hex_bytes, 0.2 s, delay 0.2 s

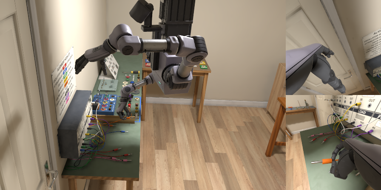R -80 1181 1830, 44 84 -31, -74 14 -66, 0, tips 14 39 107, 21 52 109, 5 44 64, -12 41 57, -27 39 52. L -203 483 1131, -17 98 14, 98 16 8, 96, tips 15 12 123, 26 -105 124, 5 -106 125, -16 -106 122, -40 -102 103. Base. Camera 2103, 2 47 88, 100 -4 0

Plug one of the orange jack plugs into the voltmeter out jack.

8F88867AC7DDA72AE4FFF80080080080080080080080D7F87FE80F7ED7FD80C7F7800800800800800800000800800800800800800800800800800800800800800800800800800
